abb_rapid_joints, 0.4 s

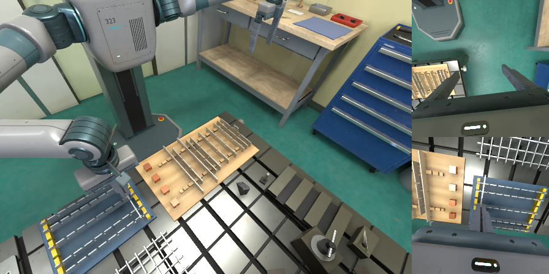R joints 85 54 -84 102 -93 92 50, 601 -334 107, 0 0 -100, -4 -100 0, 3. L joints 118 72 -95 111 -74 107 -139, 480 449 300, 0 0 -100, 0 100 0, 128. Torso joints 584. Base. Camera 907 -340 662, -42 48 -77, 69 72 8
T_ROB_R: MoveAbsJ [84.7,53.7,-84.2,102.2,-92.7,91.9,50.4], vmax, fine, tool0;
T_ROB_R: g_MoveTo 2.8;
T_ROB_L: MoveAbsJ [118.1,71.9,-95.1,111.3,-73.6,106.8,-138.5], vmax, fine, tool0;
T_ROB_L: g_MoveTo 128.0;
Set_torso [584.5];
Set_base [0.0,0.0,0.0];

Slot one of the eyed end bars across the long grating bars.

T_ROB_R: MoveAbsJ [84.9,64.4,-84.6,96.7,-92.2,91.0,34.3], vmax, fine, tool0;
T_ROB_R: g_MoveTo 0.0;
T_ROB_L: MoveAbsJ [118.2,71.9,-95.1,111.3,-73.6,106.8,-138.5], vmax, fine, tool0;
